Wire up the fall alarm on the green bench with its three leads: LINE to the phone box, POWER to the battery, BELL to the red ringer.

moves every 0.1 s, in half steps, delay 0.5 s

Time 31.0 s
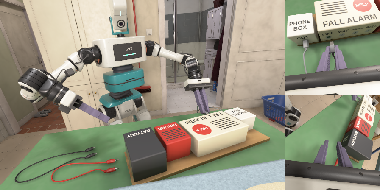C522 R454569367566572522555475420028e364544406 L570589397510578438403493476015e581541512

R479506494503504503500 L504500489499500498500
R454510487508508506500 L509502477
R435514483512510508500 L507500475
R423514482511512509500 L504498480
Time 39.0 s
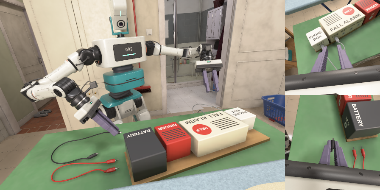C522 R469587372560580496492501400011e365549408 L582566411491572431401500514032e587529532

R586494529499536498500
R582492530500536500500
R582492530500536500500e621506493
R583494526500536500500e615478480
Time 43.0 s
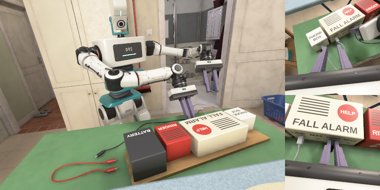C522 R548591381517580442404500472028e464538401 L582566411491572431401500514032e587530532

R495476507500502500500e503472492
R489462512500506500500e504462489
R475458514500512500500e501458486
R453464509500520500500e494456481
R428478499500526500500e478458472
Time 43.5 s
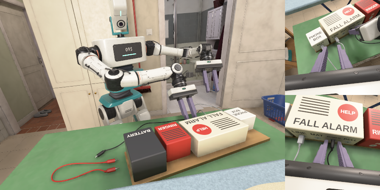C522 R548590382517580442404500472030e465537401 L582566411491572431401500514032e587530532

R410494488501530502500e468456467
R398504480501532502500e457462463
R394506479501534502500e453458464
R394508479501534502500e454450468
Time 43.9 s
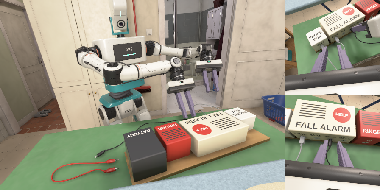C522 R542582384512579440402500481030e464528397 L582566411491572431401500514032e587530532

R394506479501532502500e454448471
R394506479501532502500e451450477 Le500496500
R392506480501534502500e446466478
R394506481503534503500e442488479
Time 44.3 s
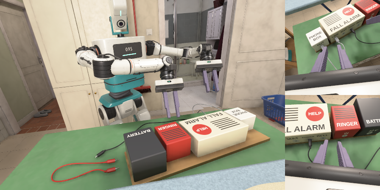C522 R521581381498579439400501504030e455518389 L582566411491572431401500514032e587530532

R395506480503532503500e442482482
R395506480501532502500e435482483
R394510481501532502500e432494485
R399512482501532502500
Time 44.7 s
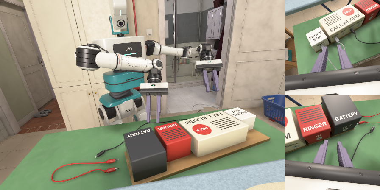C522 R497583376484579441404501528030e443508383 L582566411491572431401500514032e587530532

R409510484500530500500
R427508489500522503500
R454506493500514503500
R478504496500508500500
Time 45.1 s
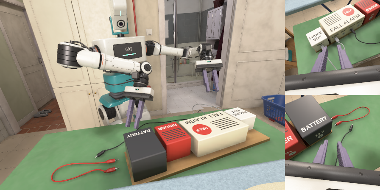C522 R474584371470580448413500550030e428506379 L582566411491572431401500514032e587530532

R490500498
hold
hold
hold
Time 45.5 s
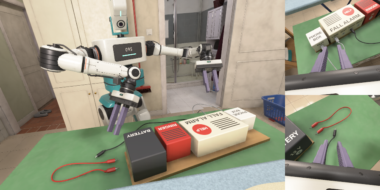C522 R458586368461580454423499564030e417507378 L582566411491572431401500514032e587530532

R491512487500500500493
R479524470500502500500
R469534458 L500500500
R465540454498502501500
R471542464
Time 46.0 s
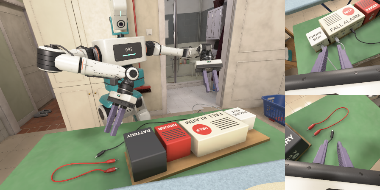C522 R457586368461580455424500565030e415507378 L582566411491572431401500514032e587530532

R482540479
R489530488500500500500e497508500
R495520494e503502500
R499510498
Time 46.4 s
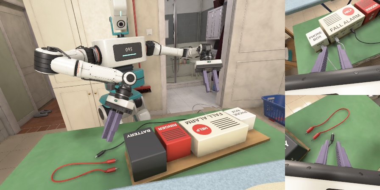C522 R452592361460580455425500566023e410510378 L582566411491572431401500514032e587530532

hold
hold
R500502500500500500477
hold
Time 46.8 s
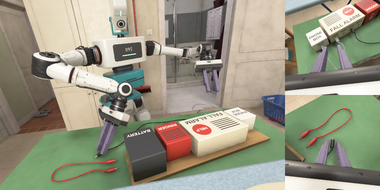C522 R448600356459579455426499567023e409513378 L582566411491572431401500514032e587529532

hold
hold
hold
hold
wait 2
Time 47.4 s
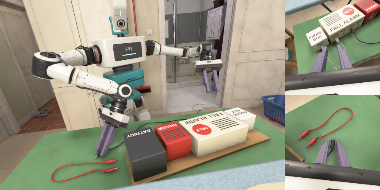C522 R448600356459579455425500567023e409513378 L582566411491572431401500514032e587529532

R498494501
R498486501500498500500
R502470499500492500500
R504458499500486500500
R515456502500478500500
R526462509500472500500
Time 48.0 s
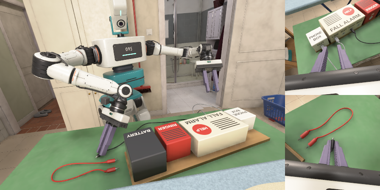C522 R448600356459579455425500567011e409513378 L582566411491572431401500514032e587529532

R537474515501468502500
R550484520500466500500
R555490524500466500500e526488499
R556492525500464500500e526486499
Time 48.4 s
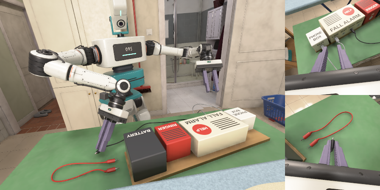C522 R449593356463580452420500560011e405509378 L582566411491572431401500514032e587529532

R558492527500464500500
R559494525502466499500
R561496524502466499500
R564496521500464500500
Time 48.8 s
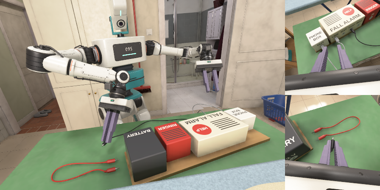C522 R458588360476580444408500538011e408506378 L582566411491572431401500514032e587529532

R558502515500464500500
R549510510500466500500e511496501
R534520505500468500500e497500500
R520522499500470497500e479504500
